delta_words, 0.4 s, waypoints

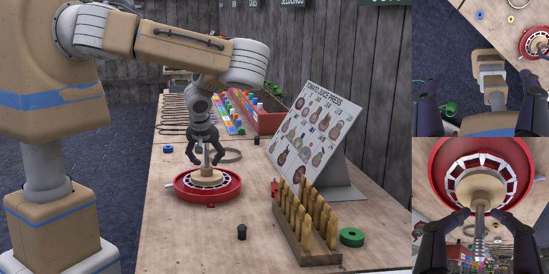R -9 437 1097, 8 91 42, -98 0 17, 32, tips 0 -24 146, 0 24 147. L -263 112 1335, 0 100 0, 76 0 -65, 126, tips 0 75 146, 0 -74 147. Base. Camera 533, -1 31 95, 100 2 0

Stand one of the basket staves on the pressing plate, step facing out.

R right 2 up 37 near 47 tipnear 2 ccw 3 close 16t500508499i500490498 L right 0 tipaway 0
